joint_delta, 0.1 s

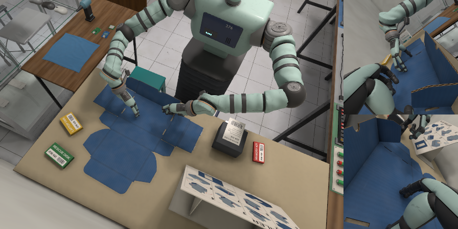R joints 47 47 -28 83 109 -86 -16, 546 -208 14, -3 3 -100, 37 93 1, 75, tips 12 -3 105, 18 84 106, 4 85 104. L joints 95 47 -93 98 104 -26 8, 506 -17 76, -1 -19 -98, -41 90 -17, 31, tips 13 -9 91, 13 -69 92, 5 -36 62. Torso joints 230. Base. Camera 929 127 905, -45 -15 -88, -47 88 9

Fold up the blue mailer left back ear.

R500495495489496498497503t501499500i500500500m499502501 L499498502496505497496500t500500500i500500500m500500499 B500500500
